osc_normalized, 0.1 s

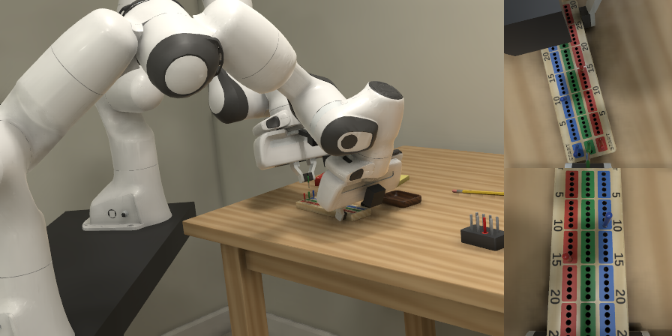R 600 58 15, -30 31 -90, 71 70 1, 55. L 499 163 68, 17 -29 -94, -87 -50 -1, 3. Camera 678 -1610 501, -16 96 -22, 98 14 -11

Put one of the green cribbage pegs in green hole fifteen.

[-0.001, 0.005, 0.000, 0.000, 0.000, 0.000, -0.12, 0.067, -0.065, 0.007, -0.005, 0.001, -0.099, 0.99]
